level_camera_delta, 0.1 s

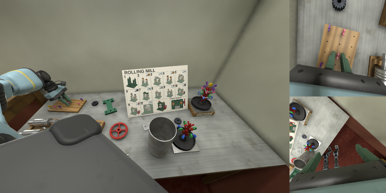R 462 138 113, 0 100 0, 81 0 -59, 110. L -544 485 491, 31 95 -1, -6 0 -100, 17. Base. Head 36 41. Camera 522, 0 66 75, 100 0 0

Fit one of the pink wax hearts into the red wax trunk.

L500500500500500500483 B500500500
